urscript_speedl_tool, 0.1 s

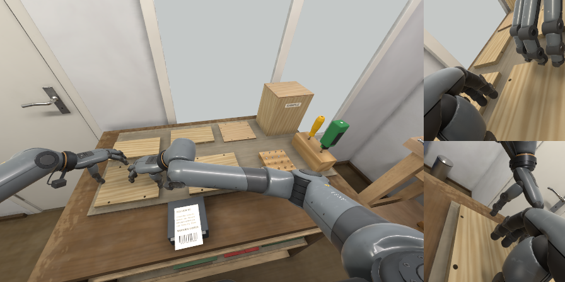R -235 491 314, -25 97 4, -95 -25 16, 84, tips 17 -3 124, 28 97 125, 6 98 125, -17 98 121. L -386 500 367, 13 98 12, -58 18 -79, 84, tips 17 3 124, 28 -97 125, 6 -98 124, -17 -97 121. Base. Head -8 43. Camera 575, 0 68 73, 100 0 0

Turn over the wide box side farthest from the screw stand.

speedl(in_tool([0.013, -0.010, 0.048, 0.00, 0.00, 0.00]), a=5) # right
rq_move(29) # right
set_thumb([0.000, 0.000, 0.000]) # right
set_index([0.000, 0.000, 0.000]) # right
set_middle([0.000, 0.000, 0.000]) # right
set_ring([0.000, 0.000, 0.000]) # right
speedl(in_tool([0.121, 0.147, -0.034, 0.18, 0.10, 0.92]), a=5) # left
rq_move(30) # left
set_thumb([0.000, 0.000, 0.000]) # left
set_index([0.000, 0.000, 0.000]) # left
set_middle([0.000, 0.000, 0.000]) # left
set_ring([0.000, 0.000, 0.000]) # left
set_base([0.000, 0.000, 0.00])
set_head([0.00, 0.00])
